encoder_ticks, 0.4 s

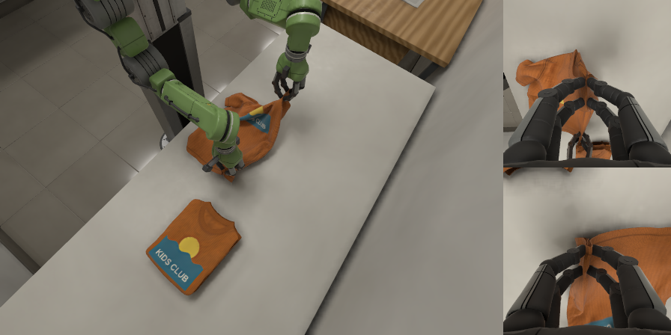R joints 5 -23 37 90 137 124 -45, 412 -226 871, 7 0 -100, -100 6 -7, 1, tips 19 -6 147, 18 11 147, -18 5 147, -18 -12 147. L joints -22 -33 78 67 125 139 -32, 425 66 994, 7 0 -100, 100 0 7, 0, tips 19 6 148, 18 -9 148, -18 -10 148, -18 6 148. Torso joints 808. Base. Camera 604 -450 1622, -16 33 -93, 80 60 8
2108,1784,2470,3070,3612,3455,1538,1,19,-6,147,18,11,147,-18,5,147,-18,-12,147,1800,1676,2938,2812,3471,3633,1682,0,19,6,148,18,-9,148,-18,-10,148,-18,6,148,808,0,0,2048

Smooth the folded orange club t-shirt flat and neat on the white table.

2108,1730,2570,3141,3548,3559,1463,0,19,23,130,18,-29,120,-18,-33,120,-18,26,123,1834,1609,3015,2865,3435,3658,1621,0,19,-23,129,18,32,119,-18,31,120,-18,-36,118,808,0,0,2048
